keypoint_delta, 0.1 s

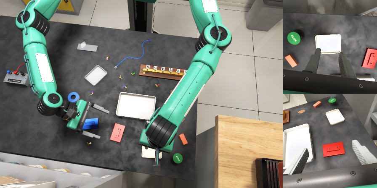R -166 753 153, 78 58 -23, -28 0 -96, 96. L 44 751 58, -5 99 -15, -96 -1 28, 39. Base. Camera 880, 0 94 35, 100 0 0

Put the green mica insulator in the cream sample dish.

done
